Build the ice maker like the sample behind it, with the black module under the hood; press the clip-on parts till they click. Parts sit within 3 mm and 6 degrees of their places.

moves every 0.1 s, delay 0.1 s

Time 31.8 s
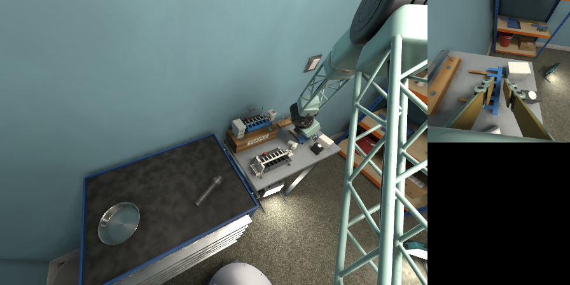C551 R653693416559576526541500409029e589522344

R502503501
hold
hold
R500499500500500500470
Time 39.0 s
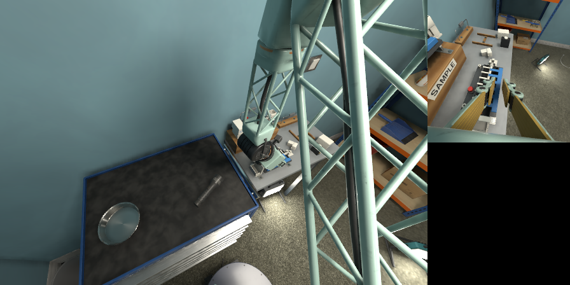C551 R585674361557576532551499414023e538491328

R509491509501476502500
R512493512503478503500
R516493514504479504524
R518494517505481505500
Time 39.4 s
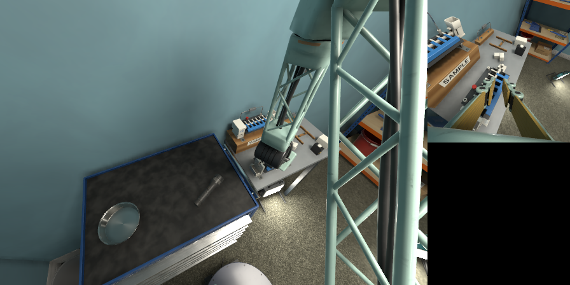C551 R588670365542576549575501434023e555488325

R522496519506483506500
R524497520507484506500
R524498521507484506500
R525499521508484506500
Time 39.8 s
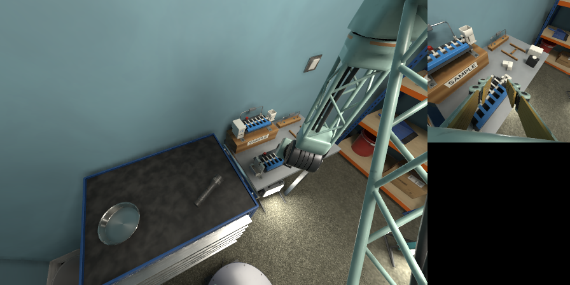C551 R596669372527574561587509451047e574488322

R527500521509484506500
R528501522510483506500
R528502522510482505500
R529504523511482504500
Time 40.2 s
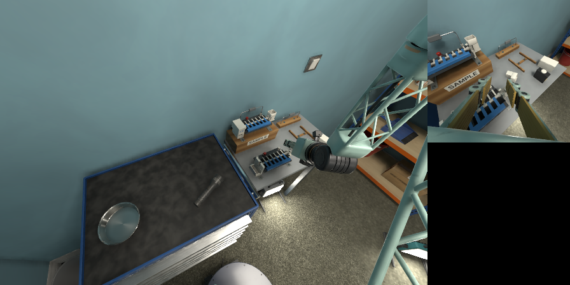C551 R608669382505568574595519476047e606494317

R529504523511480504500
R529506522512478503500
R529507521512476501500
R526509519512474499500
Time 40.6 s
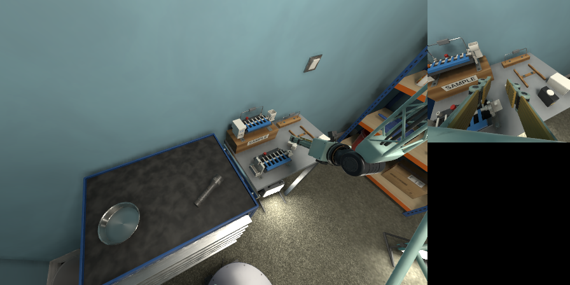C551 R619670391481557580597524507047e630507313

R523509517511473497500
R519510514510473495500
R515510511508473493500
R512511508507473492500
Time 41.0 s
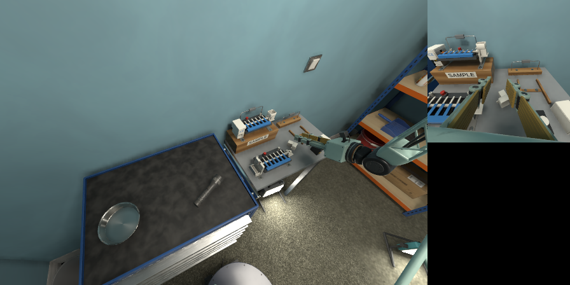C551 R626674397456548576590516541047e643518311

R508511505505476492500
R505510503504479492500
R502510501502485493500
R501511500501492496500
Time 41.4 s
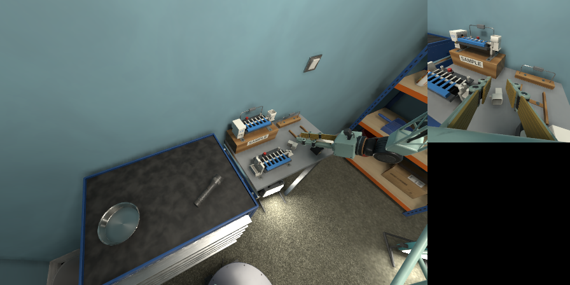C551 R630678399435550558567502574047e650530314

R500512500501497498500
R500509500
R500505501
hold
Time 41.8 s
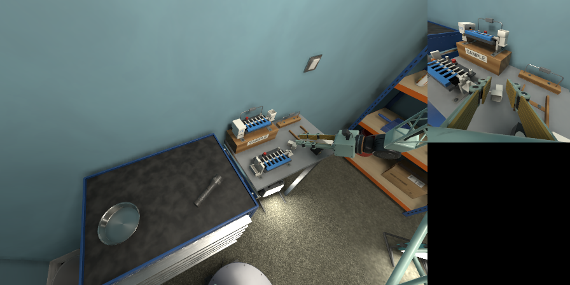C551 R630682399433551554563500577047e650534315

hold
hold
hold
hold
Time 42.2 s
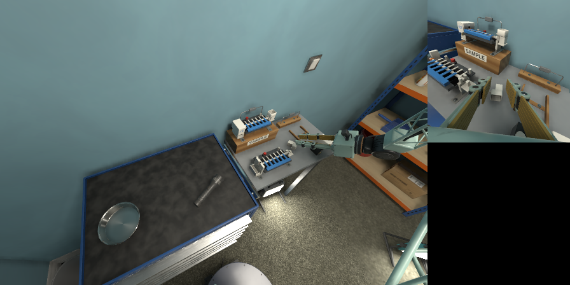C551 R630683400434551555564500577047e650534315

R500509499
R499518499
R499525500
R500525500
R500520500
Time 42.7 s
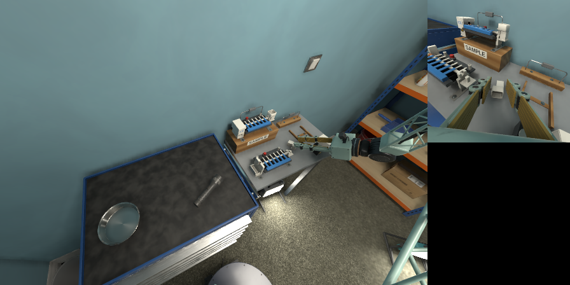C551 R630690399434551555563500577047e653541318

R500515500
R500510500
R500509500
R500506500
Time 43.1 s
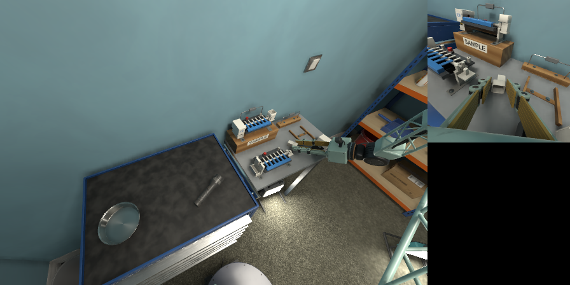C551 R630696399434551555564500577047e654546319

R500503500
hold
R500501500499500500500
R500500500499500500475
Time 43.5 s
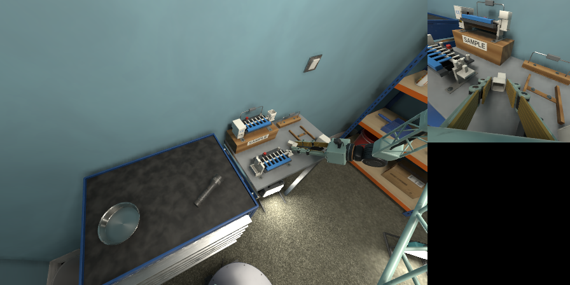C551 R630698399434551555564500577047e654546319

R500500500
hold
hold
hold
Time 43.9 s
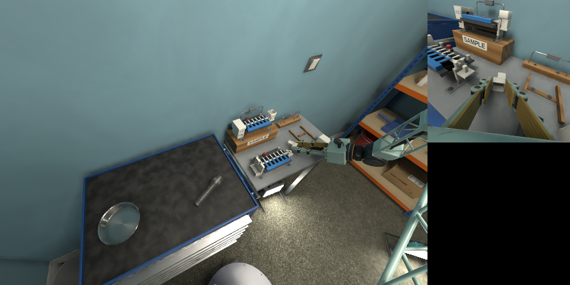C551 R630698399434552554564500577039e654546319

hold
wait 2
R500491500
R500482500500501498500
R499479500498506492500
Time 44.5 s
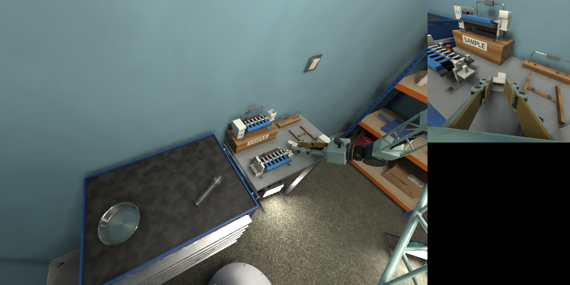C551 R630696399434551555564500577039e653542318

R498482499495510486500
R496483498492511482500
R495482497490511479500
R492481496489510477500
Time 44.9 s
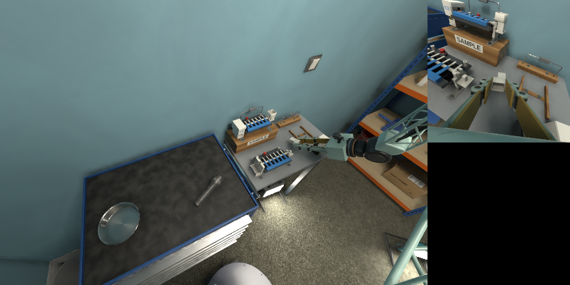C551 R630688399453566559573491567039e638519316

R490479494488509475500
R487477492486507474500
R485476491484507474500
R483476490482507475500
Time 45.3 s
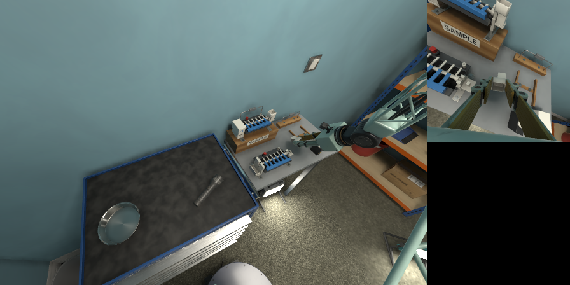C551 R626679396485584552576476561039e611496315

R482476490481507476500
R483479491483507479500
R485485493485506484500
R487490493486505489500
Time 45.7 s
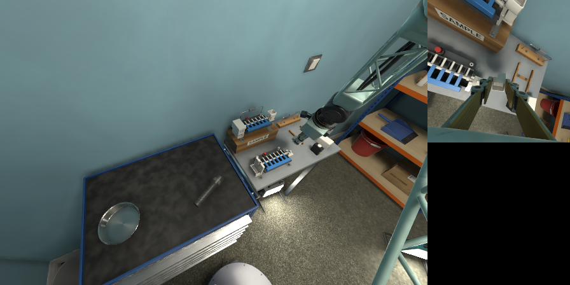C551 R619670392516594531573468560039e586485316

R486491492485505491500
R485489494483508491500
R486492493479512492500
R486496493476515496500
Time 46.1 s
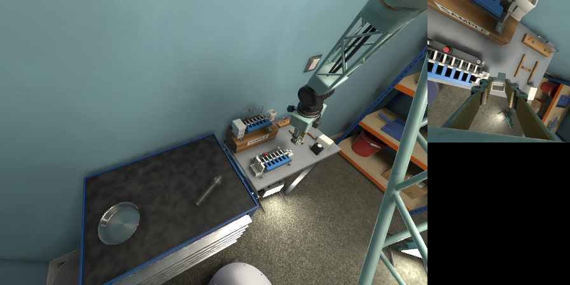C551 R614666389529595508575472559039e573487322

R487500494475516500500
R490506496478515504500
R494510498481514507500
R497512499487510506500
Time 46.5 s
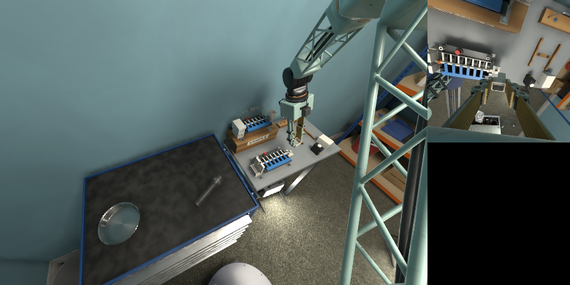C551 R609666386525592471587491548039e573502334

R500514501493506504500
R500512501498503502500
R501508501
R501504500
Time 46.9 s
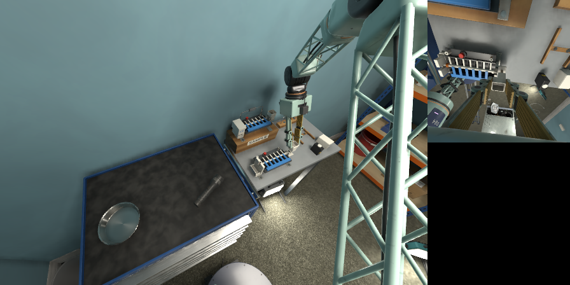C551 R608671386517590461591501541039e577509339

hold
hold
hold
hold
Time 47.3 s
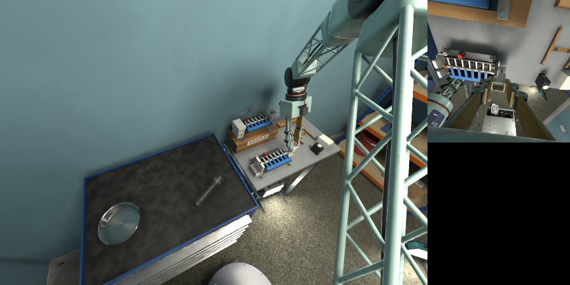C551 R608671386517591461591500541039e577509339

R500501501
R500503501
R500505501
R500505500
R500505500
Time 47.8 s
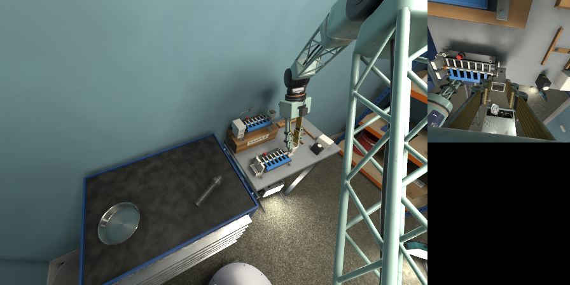C551 R608673386517590461591500541039e577510340

R500505500
R500506500
R500506500
R500506500
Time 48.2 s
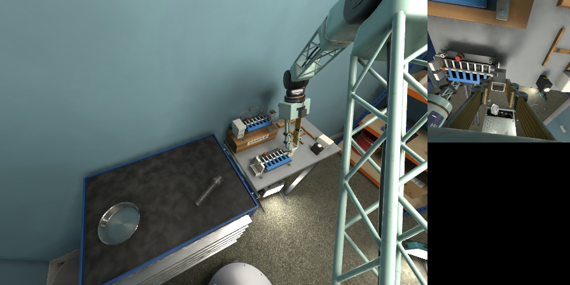C551 R608675386517591461591500541039e577512341

R500505500
R500505500
R500506501
R500506500
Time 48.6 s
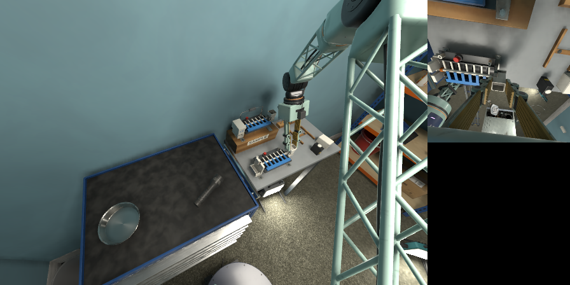C551 R608677386517591461591500541039e577513342

R500505500
R500505500
R501506500
R501508500
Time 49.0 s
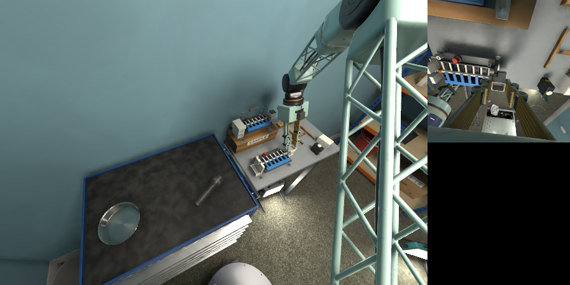C551 R608678386517590461591500541039e577514343

R501510500
R500512500
hold
hold
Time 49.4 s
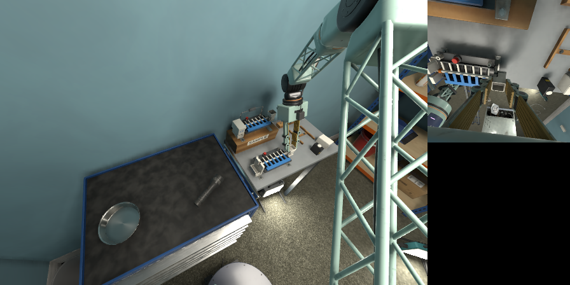C551 R608679387518590460591500541039e577515343

R501501501500500500500
hold
hold
R500501501
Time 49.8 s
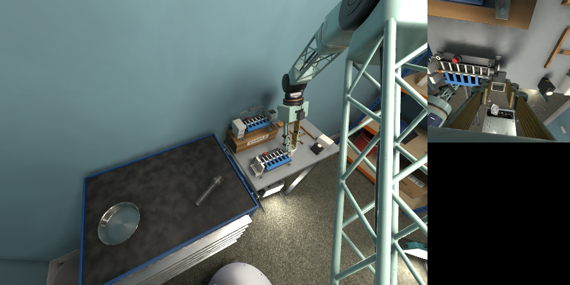C551 R608679386517590461591501541039e577514343

hold
hold
R500500500500500500500
hold
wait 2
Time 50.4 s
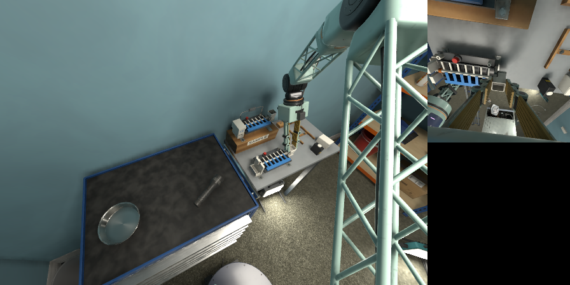C551 R608679386517590461591501541039e577514343

R500500500500500500510
R500500500500500500508
hold
hold
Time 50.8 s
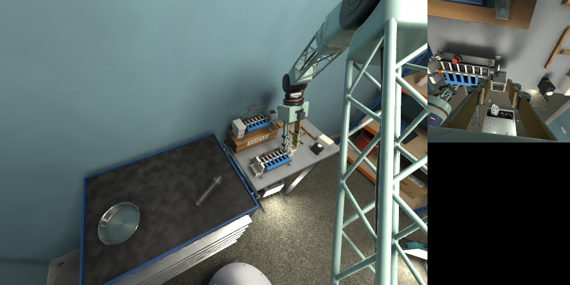C551 R608679386517590461591501541048e577514343

R500498501
R499490503
R498482505500498499500
R499477506500493498500
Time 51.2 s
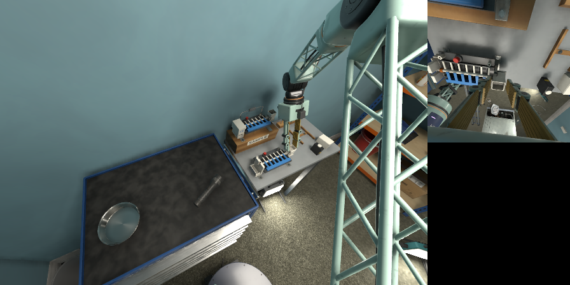C551 R608675387518590461591500542047e576512341

R501478506499486497500
R507481504498479496500
R513485503498474495521
R520489501498471495500
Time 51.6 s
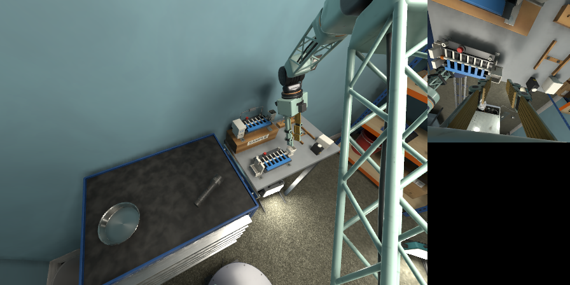C551 R611667389532589466576498565047e571506338

R525492501498470494500
R531495500498470494500
R534499499499470494500
R537503499499470494500
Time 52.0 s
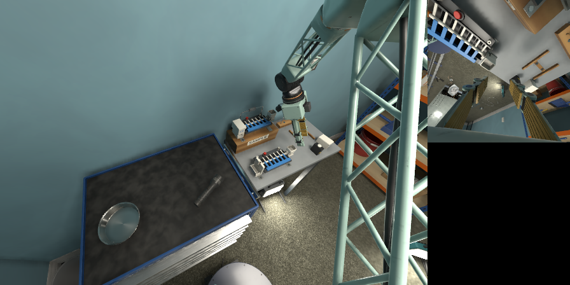C551 R623665389549585481542496591068e569499333

R536505498499471494500
R533508500499473494500
R530509499499474495500
R526510499499476495500
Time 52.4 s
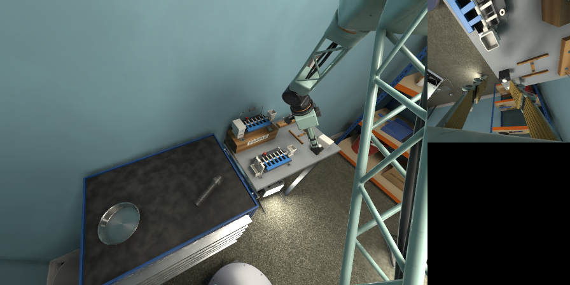C551 R637667389559581501503496600068e575497330

R522511500499478496500
R518512501499479496500
R516513501499480496500
R513514501499480497500
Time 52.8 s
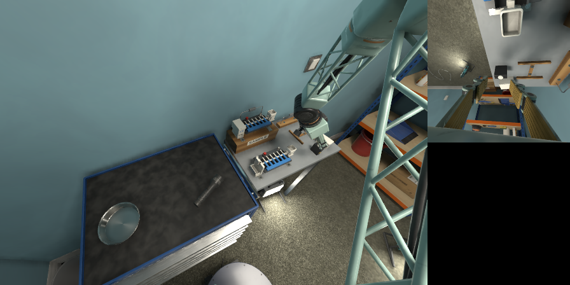C551 R645672389560578517473499596068e582498329

R510515502500484498500
R507515502500491499500
R505512502
R503507501
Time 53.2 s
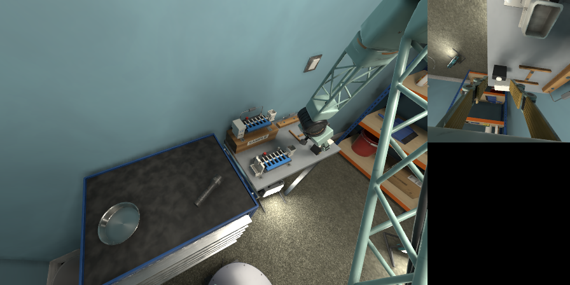C551 R648678390558577526458501591068e587501331

R502503500501500500500
hold
hold
hold
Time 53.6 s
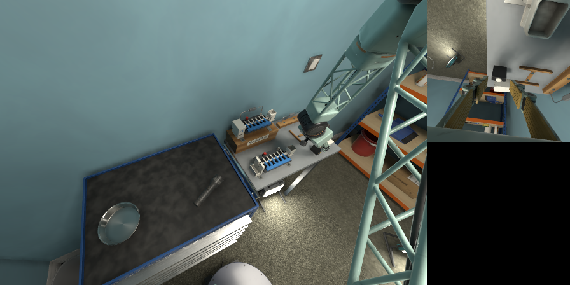C551 R649679390558577527458500591068e588502331

hold
R503508501
R506516503
R510523505
R510523505
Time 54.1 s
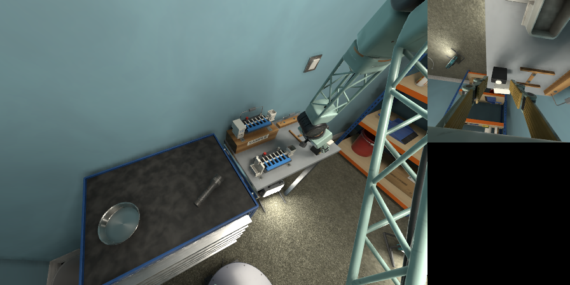C551 R651684391558577526459500591068e590507334

R508518503
R505513502501499499500
R503508501
R502508501
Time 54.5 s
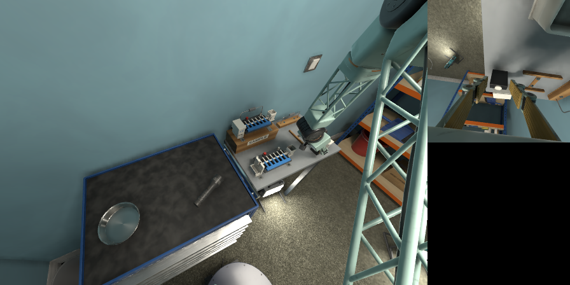C551 R654690392559576527458500591068e593512337

R503506502500500500500
R502503501
hold
hold
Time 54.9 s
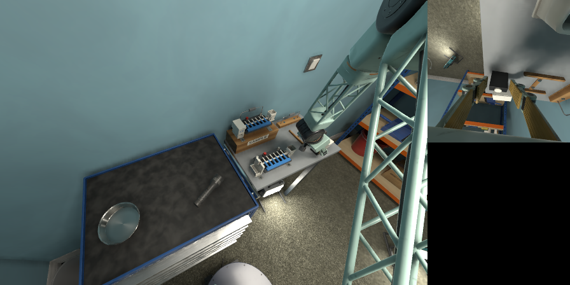C551 R654692393559576527458500591068e594514338

hold
R500500500500500500468
hold
hold
hold
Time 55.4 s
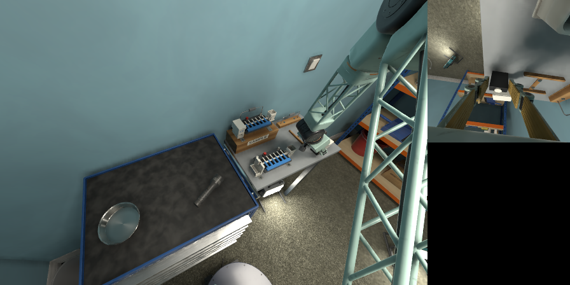C551 R654692393559576527458500591053e594514338

hold
hold
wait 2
R500490500
R498480500
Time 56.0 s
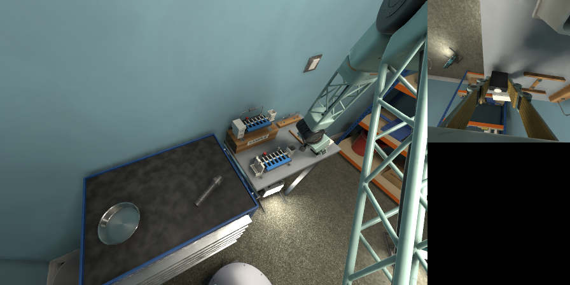C551 R654691392559576527458500591053e593513337

R489468496
R477463492
R464462487
R454466484499501500500
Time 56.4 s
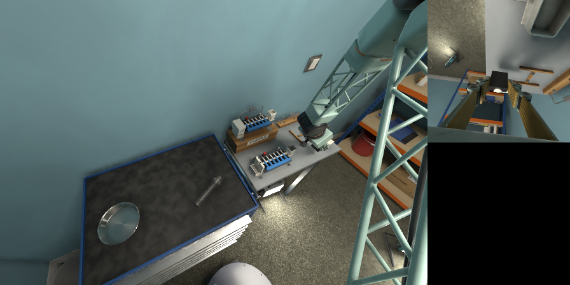C551 R646677390558576528458499591053e586500331

R448472482
R445475481
R444479480
R444481479
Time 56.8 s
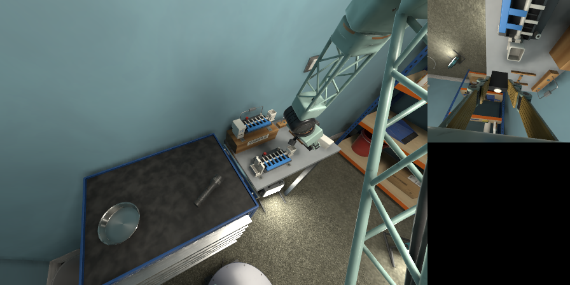C551 R623666382559576528458499591053e568488324

R443484479
R443485479
R442487479
R442489479
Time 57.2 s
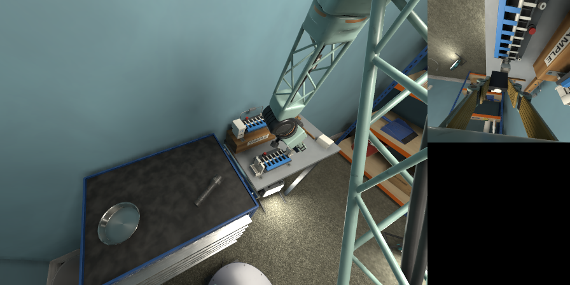C551 R600659374559576528458500591053e550481318

R441491479
R441493479
R441496479
R440500479
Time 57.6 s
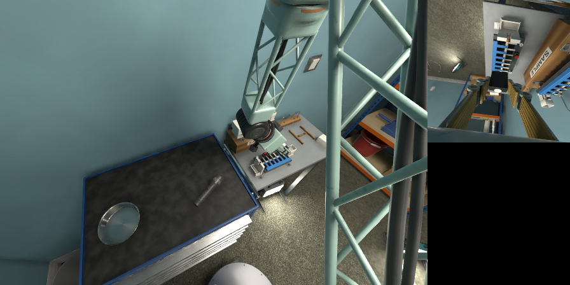C551 R575655366559576528458500591053e530477313

R444507480
R450514482
R465524487499501501500
R480532493
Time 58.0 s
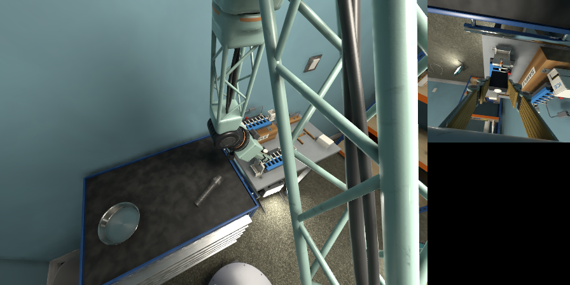C551 R556659359559576527458500591053e516479311

R493537498
R498536500
R500529500
R500521500
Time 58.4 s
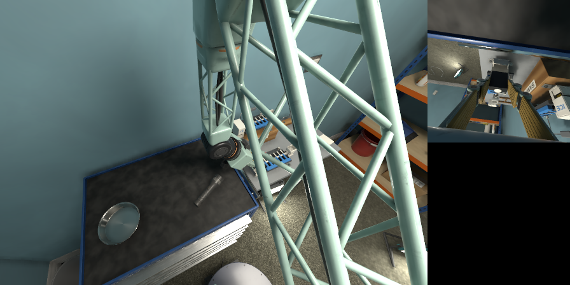C551 R553673358560576526459500591053e508490321

R500512499
R500507499
R500504500
hold
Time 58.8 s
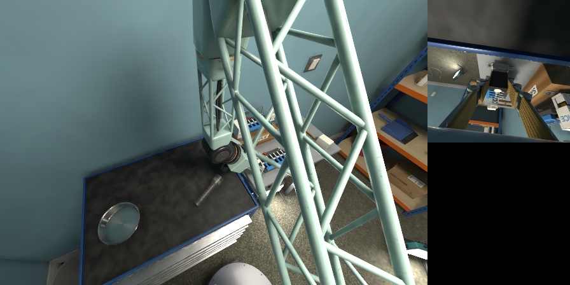C551 R553679358559576526459500591053e507496326

hold
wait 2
R501501500
R502502501
R502504502
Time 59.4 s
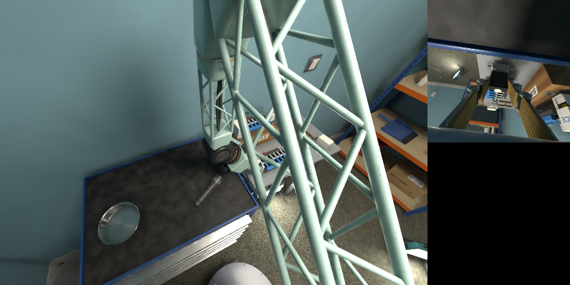C551 R554679358559576526459500591053e507497326

R502504501
R501505501
R500505500
R500505500
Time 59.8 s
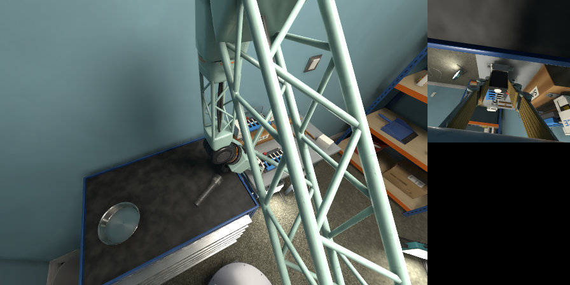C551 R554681358559576526459500591053e507499328

R500505500
R500505500
R500505500
R500505499
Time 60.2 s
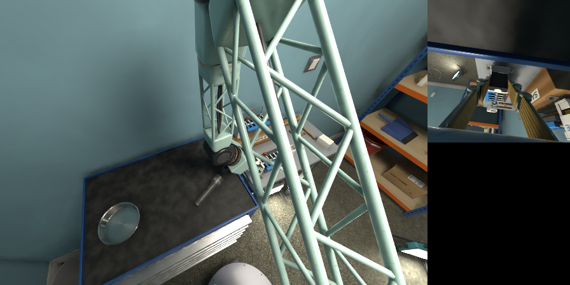C551 R554683358559576526459500591053e507501330

R500505500
R499505500
R500505500
R500506500
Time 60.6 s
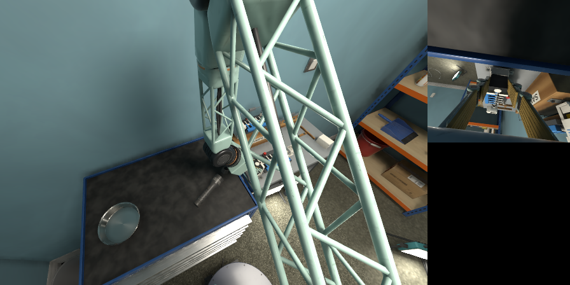C551 R554685358559576526459500591053e506503331

R500506500
R500504499
hold
R500501500
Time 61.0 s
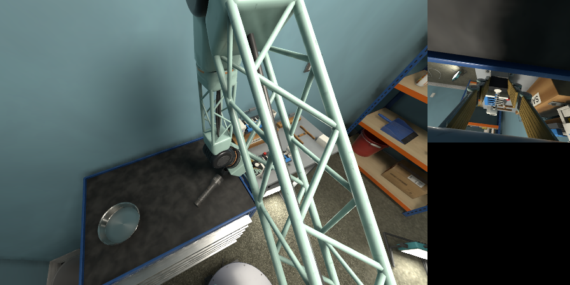C551 R554687358559576527459500591053e506505332

hold
hold
R500500500
hold
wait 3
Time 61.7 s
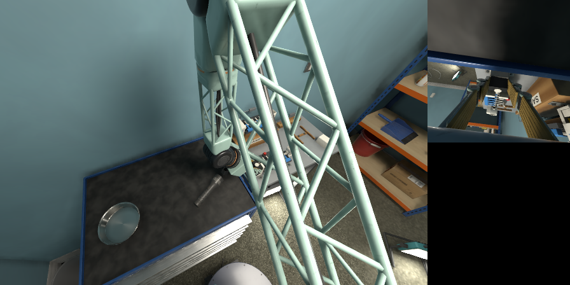C551 R554687358559576526459500591053e506504332

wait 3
R500500500500500500510
R500500500500500500508
hold
hold
R499498500
R496491498
